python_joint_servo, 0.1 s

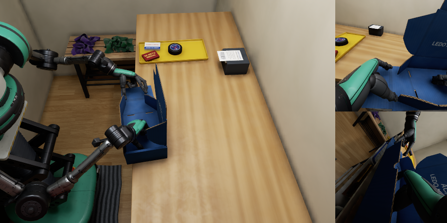R joints 43 22 -29 96 57 -76 -61, 563 -59 875, 40 1 -92, 4 100 3, 85, tips 10 -2 125, 19 100 125, 6 96 125, -10 42 59, -21 41 54. L joints 13 38 -11 122 33 -59 69, 530 167 900, 28 -64 -72, -92 -39 -1, 81, tips 5 -2 125, 24 -96 127, 6 -100 125, -10 -40 65, -21 -39 59. Torso joints 231. Base. Camera 634 -651 1775, 3 63 -78, 100 -5 0
right.servo_j([0.753, 0.381, -0.506, 1.667, 0.999, -1.320, -1.064])
right.gripper.move(0.085)
right.move_thumb(0.010, -0.002, 0.125)
right.move_index(0.019, 0.100, 0.125)
right.move_middle(0.006, 0.096, 0.125)
right.move_ring(-0.010, 0.042, 0.059)
right.move_little(-0.021, 0.041, 0.054)
left.servo_j([0.233, 0.668, -0.195, 2.137, 0.568, -1.029, 1.209])
left.gripper.move(0.081)
left.move_thumb(0.005, -0.002, 0.125)
left.move_index(0.024, -0.096, 0.127)
left.move_middle(0.006, -0.100, 0.125)
left.move_ring(-0.010, -0.040, 0.065)
left.move_little(-0.021, -0.039, 0.059)
torso.move(0.231)
base.move(0.000, 0.000, 0.000)

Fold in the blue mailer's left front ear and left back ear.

right.servo_j([0.756, 0.375, -0.530, 1.643, 0.974, -1.324, -1.064])
right.gripper.move(0.086)
right.move_thumb(0.015, -0.002, 0.125)
right.move_index(0.024, 0.098, 0.126)
right.move_middle(0.006, 0.098, 0.125)
right.move_ring(-0.010, 0.042, 0.060)
right.move_little(-0.022, 0.041, 0.053)
left.servo_j([0.388, 0.637, -0.280, 2.001, 0.693, -1.037, 1.104])
left.gripper.move(0.092)
left.move_thumb(0.016, 0.009, 0.124)
left.move_index(0.024, -0.101, 0.125)
left.move_middle(0.006, -0.102, 0.125)
left.move_ring(-0.010, -0.040, 0.066)
base.move(0.000, 0.000, -0.001)
